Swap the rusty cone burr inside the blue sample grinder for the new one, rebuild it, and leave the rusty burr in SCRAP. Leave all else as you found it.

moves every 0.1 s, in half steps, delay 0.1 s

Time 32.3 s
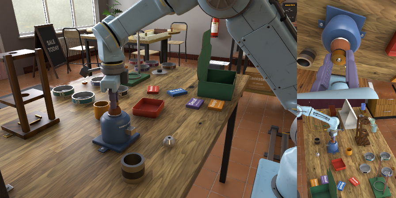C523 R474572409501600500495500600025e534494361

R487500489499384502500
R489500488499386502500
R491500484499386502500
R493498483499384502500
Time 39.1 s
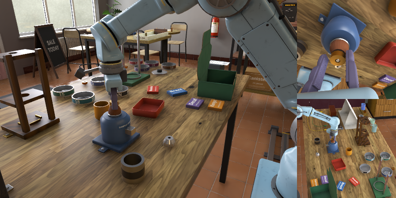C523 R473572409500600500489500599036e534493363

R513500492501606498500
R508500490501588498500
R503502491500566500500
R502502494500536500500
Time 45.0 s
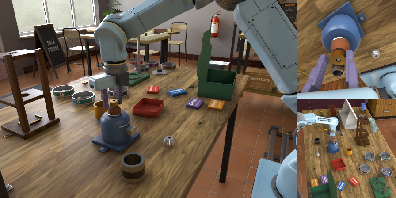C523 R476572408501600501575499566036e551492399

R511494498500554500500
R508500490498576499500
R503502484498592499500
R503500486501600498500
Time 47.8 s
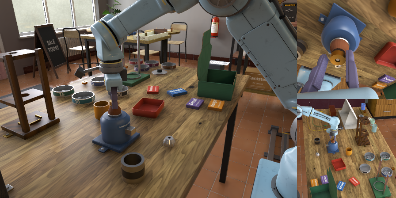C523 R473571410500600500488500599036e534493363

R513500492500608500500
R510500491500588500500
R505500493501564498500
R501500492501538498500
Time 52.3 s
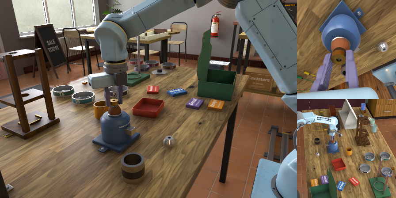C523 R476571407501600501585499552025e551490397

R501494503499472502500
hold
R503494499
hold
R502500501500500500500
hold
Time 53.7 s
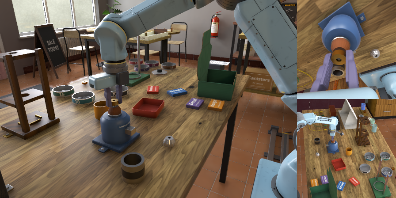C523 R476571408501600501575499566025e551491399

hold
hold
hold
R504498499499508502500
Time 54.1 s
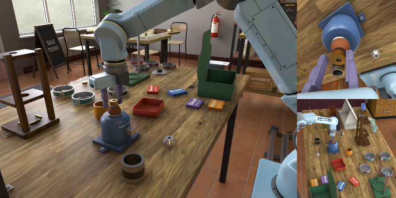C523 R476571408501600501575499566036e551491399

R510496501497522501500
R511496498498548499500
R509498493501574498500
R505500487501590498500
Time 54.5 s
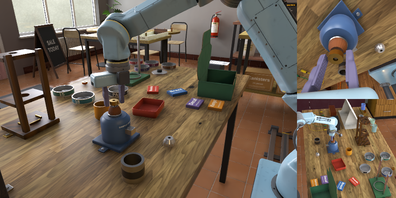C523 R478571407500600500590500545036e552490398

R501500484500598500500
R499500485500602500500
R497498484500604500500
R493502485499604497500
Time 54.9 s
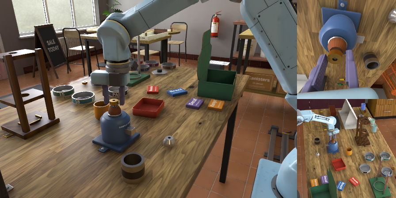C523 R478571404500600500596500472036e552488391

R490502486499604497500
R487500487500606500500
R486498491500608500500
R485500495501610498500
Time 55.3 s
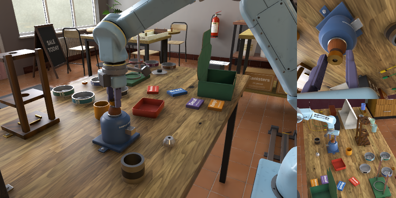C523 R476571401500600500548500412036e549487385

R484502499501610498500
R483500500501610498500
R484500505498614499500
R485502507498614499500
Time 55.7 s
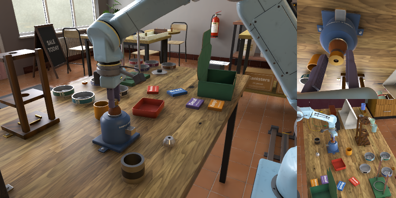C523 R472571401500600500468500405036e545488380

R486502510501614498500
R489500513501612498500
R492500516498612499500
R496500518498612499500
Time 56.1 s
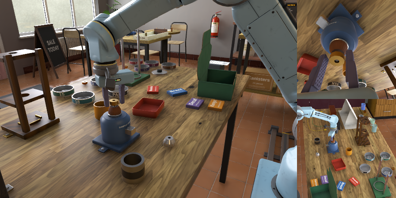C523 R470571404500600500408500462036e540490375

R499500516501614498500
R503500516501614498500
R507502515500612500500
R510502514500612500500
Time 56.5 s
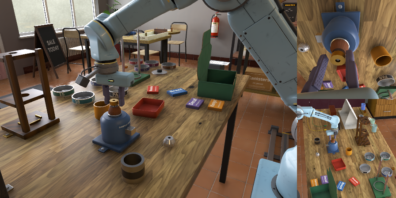C523 R470571407500600500410500544036e537492371

R513500511498612499500
R514500509498612499500
R514500507500614500500
R516502501501612498500
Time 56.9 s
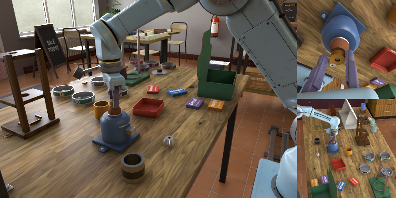C523 R473571410500600500474500597036e535493365

R518502498501614498500
R515500494500608500500
R510500491500590500500
R503500491500568500500
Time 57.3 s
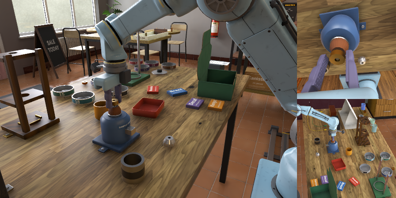C523 R476571409500600500553500585036e533494357

R501502492500542500500
R501500496500522500481
hold
hold
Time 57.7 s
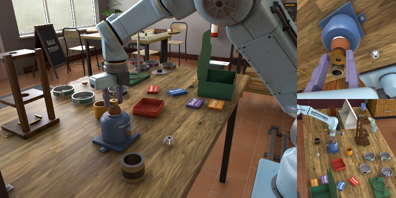C523 R476571408500600500575500567028e532496353

hold
hold
hold
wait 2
R498500499500482500500
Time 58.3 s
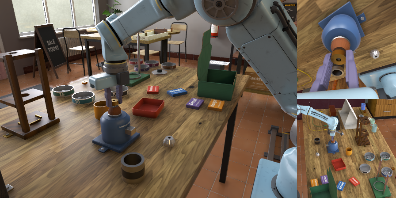C523 R476571408500600500574500567025e532496353

R497500503500460500500
R495500502500436500500
R492500504500418500500
R489498502500404500500
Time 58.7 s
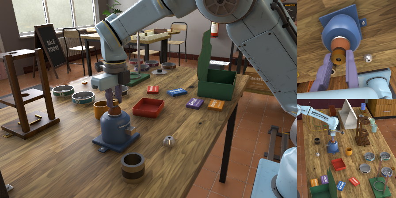C523 R476571408500600500553500585025e533495356

R487498500500392500500
R486498497499388502500
R487498494499388502500
R488498492499388502500
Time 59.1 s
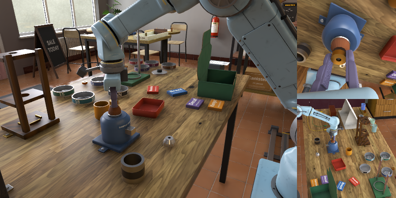C523 R473571409501600500479500598025e535493363

R489498488499388502500
R492498487499388502500
R493498483499386502500
R496498482499386502500
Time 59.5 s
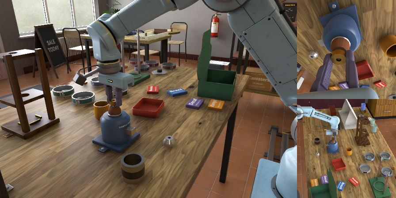C523 R471571408501600500414500551025e537492370

R500498481499390502500
R502496482499390502500
R506496483499388502500
R510496484499388502500
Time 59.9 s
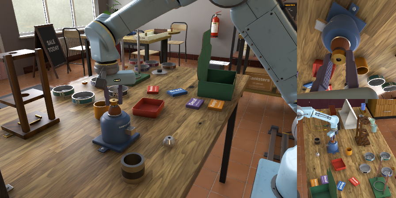C523 R470571405500600501405501469025e540490375

R512496485497388501500
R513496487498388499500
R516496491500388500500
R517496493500390500500
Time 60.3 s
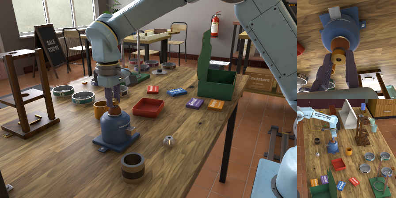C523 R472571403500600501460501408025e543489379

R516496495500390500500
R517496500500390500500
R516496501500392500500
R513496505500394500500
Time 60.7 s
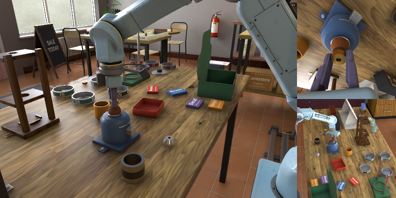C523 R474571403500600500541500409025e547488384

R513496506499394502500
R510494508499392502500
R507494509499394502500
R505494510501394503500
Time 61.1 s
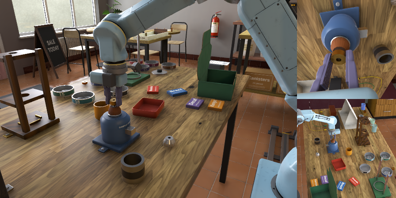C523 R476571404501600500594499466025e550488390

R502494511501394503500
R501494511499398502500
R499494510499404502500
R497494508499422502500
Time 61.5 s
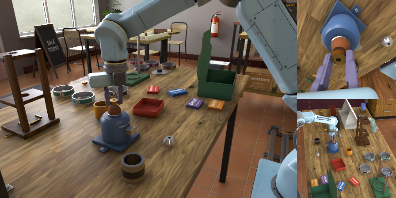C523 R476571407501600500591499542025e551490396

R499494504499440502500
R499494502499464502500
R499500502500484500500
hold
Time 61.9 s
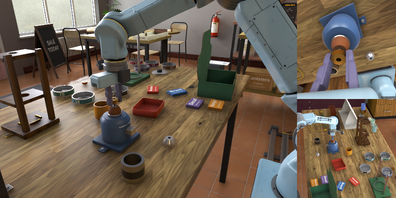C523 R476570408500600500563500578025e552491400

hold
R501486498
R499470496
R494464481
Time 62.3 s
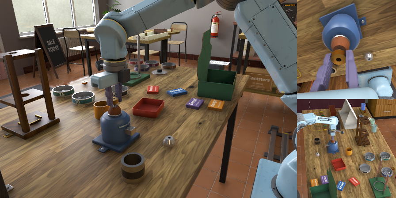C523 R476569408500600501561499579025e552491400

R485474463498502499500
R474506440
R467536425500502500500
R465558418
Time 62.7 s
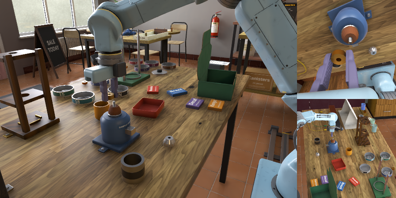C523 R473565400500600500562500578025e550491396

R468564421500502500500
R470572426
R472578435
R480586453499502502500
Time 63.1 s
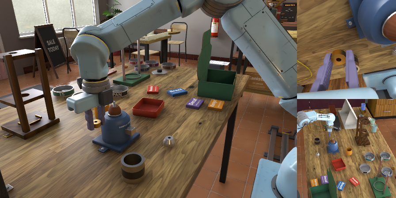C523 R465579383501600500563499578025e539496392

R486588466
R494574481
R496554492
R500534500
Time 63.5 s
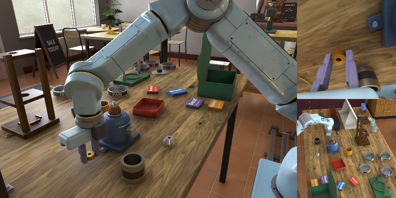C523 R462597375500600500563500577025e530504391

R500522500
hold
hold
R500502500500500500514
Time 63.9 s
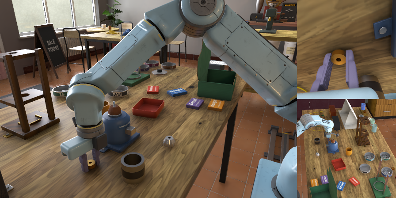C523 R462602375500600500563500577025e528506391

hold
hold
hold
R500498500
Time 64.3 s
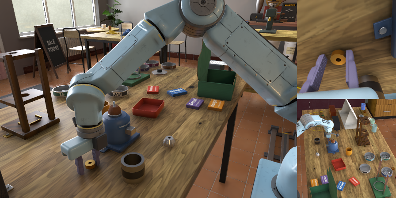C523 R462602375500600500563500577040e528506391

R502484505
R507462509
R507432509
R505410510503502503500
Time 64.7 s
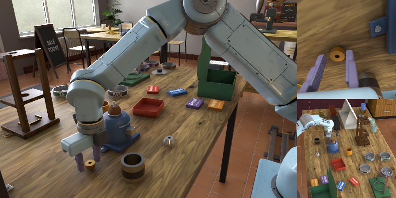C523 R463598376500600500563500577040e530504391

R510400520509506510500
R519406532514508515516
R525428545519510519500
R528450554522512522500
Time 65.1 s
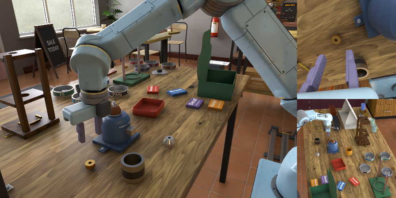C523 R465578380493600506566500575040e542493388

R530464559526514524500
R531468557526514524500
R530472555526514524500
R531472557526512524500
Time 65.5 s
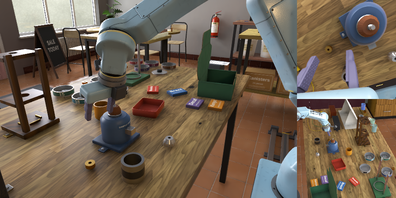C523 R472569392478594524573500568056e555483382

R532474555526512522500
R529480552525512519500
R522494539521510514500
R514506526514506509500
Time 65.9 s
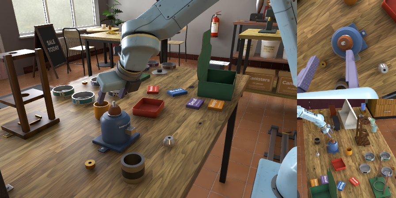C523 R478564404466583544579500561056e564478376

R506510513
hold
hold
hold
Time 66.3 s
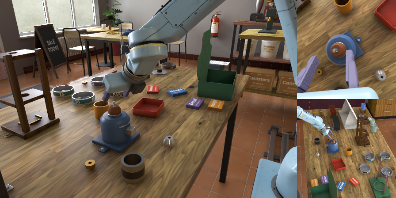C523 R480565408464579550581500559056e564477374

R495516502
R489534507
R486546510
R489542509
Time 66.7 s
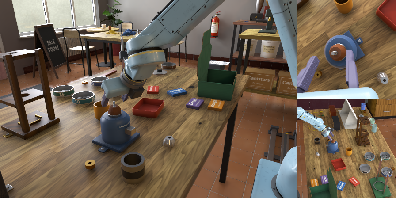C523 R479570409464579550581500559056e562478375

R490532505500502500500
R491520501500502500489
R494510500
hold
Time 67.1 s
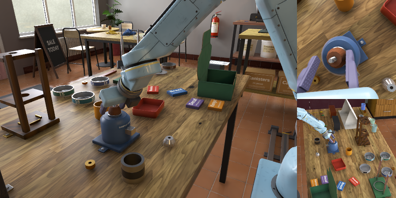C523 R477576410464579550581500558049e556481377

hold
R500500500500500500481
hold
hold
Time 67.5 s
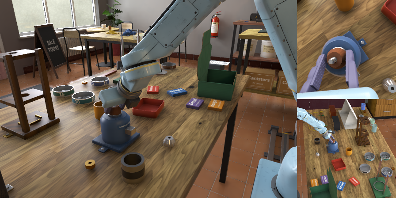C523 R476576409464579550581500558036e555482377

R502500501
hold
hold
R502488501
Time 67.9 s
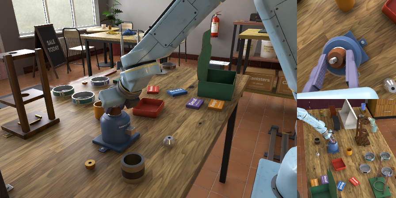C523 R476576409464579550581500558035e555482377

R502474501
R502462501
R502460501
R503456499
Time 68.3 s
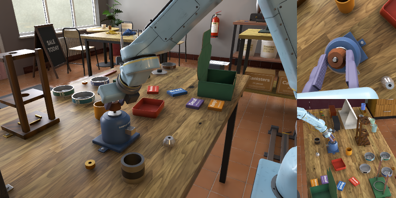C523 R476572409465579550581499559035e557481377

R503456499
R503462499
R503468499
R501482498
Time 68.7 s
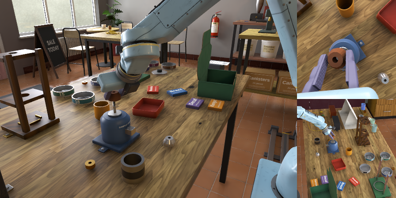C523 R477564409465579550581500558035e561479376

R497498501
hold
R500502500
R503500503
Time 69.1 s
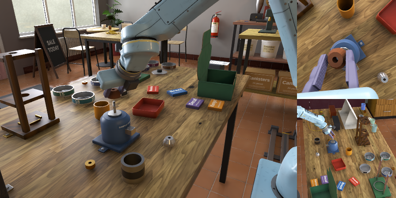C523 R476563410465579550581500558035e562478376

R511498518500504500500
R519496536500508500500
R530510559500514500500
R541528578500518500500
